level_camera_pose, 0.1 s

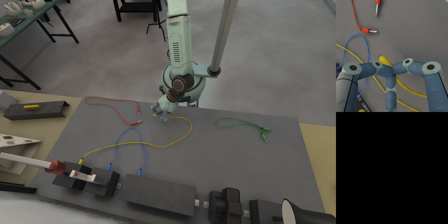R -112 677 418, -52 85 -8, 85 52 -8, 1, tips 0 -6 130, 9 3 133, -9 3 133. Base. Camera 753, -8 84 54, 100 9 0
R472669354448585492585552492001t500500500i500500500m500500500 B500500500

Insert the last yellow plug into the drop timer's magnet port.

R472668346455587483588547504010t500512491i478489478m524489478
